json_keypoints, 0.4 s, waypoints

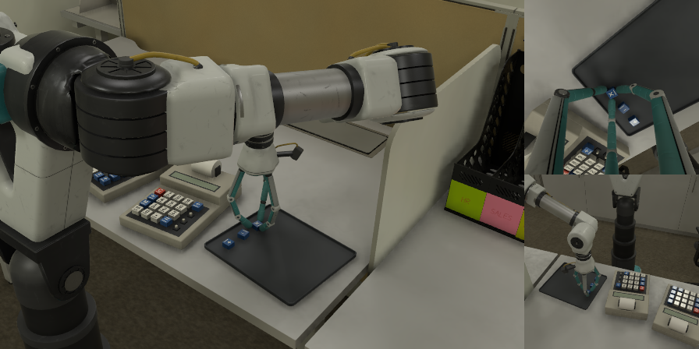R 479 -41 19, 0 0 -100, -95 -30 0, 22, tips 0 -18 199, 14 8 200, -15 9 200. Camera -344 -670 821, 67 50 -55, 61 -79 1
{"arm": {"points": [479.4, -41.1, 139.1, 499.1, -34.3, 19.1, 459.4, -47.0, 19.1], "thumb": [0.0, -17.7, 199.3], "index": [14.4, 8.4, 199.6], "middle": [-14.8, 9.1, 199.7]}}

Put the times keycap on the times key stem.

{"arm": {"points": [479.8, -41.1, 137.4, 491.3, -36.9, 17.4, 468.2, -44.2, 17.4], "thumb": [0.0, -15.3, 199.3], "index": [10.4, 5.6, 198.3], "middle": [-10.9, 6.4, 198.4]}}
